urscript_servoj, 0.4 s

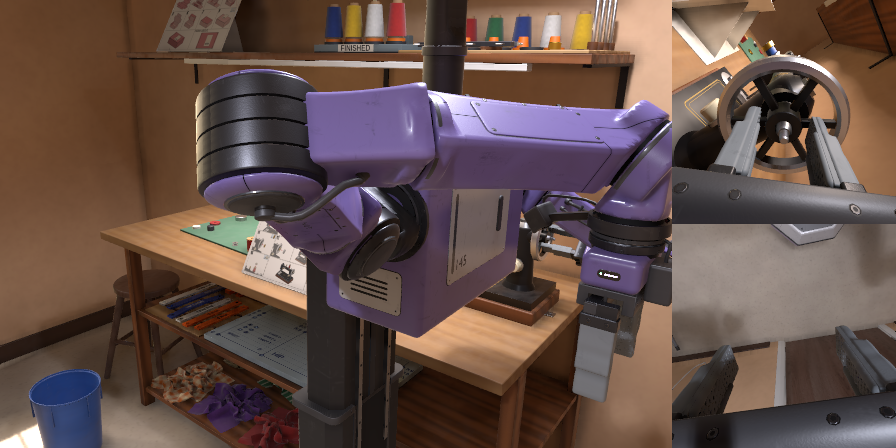R joints 151 58 49 129 -28 -101 89, 368 -210 1154, 0 0 -100, 0 100 0, 94. L joints 61 5 -72 93 54 -88 -7, 40 618 1006, -100 0 0, 0 71 71, 44. Torso joints 825. Base. Camera 473 -765 1445, -61 74 -29, 77 63 1
servoj([2.6401, 1.0183, 0.8531, 2.2561, -0.4821, -1.7714, 1.5619]) # right
rq_move(0) # right
servoj([1.0561, 0.0868, -1.2510, 1.6256, 0.9365, -1.5415, -0.1158]) # left
rq_move(134) # left
set_torso([0.825])
set_base([0.000, 0.000, 0.0000])

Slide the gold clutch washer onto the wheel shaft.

servoj([2.6417, 1.0188, 0.8532, 2.2561, -0.4806, -1.7728, 1.5623]) # right
servoj([1.1914, 0.0772, -1.2587, 1.5844, 0.9925, -1.7134, -0.0710]) # left
set_base([0.000, 0.000, 0.0002])
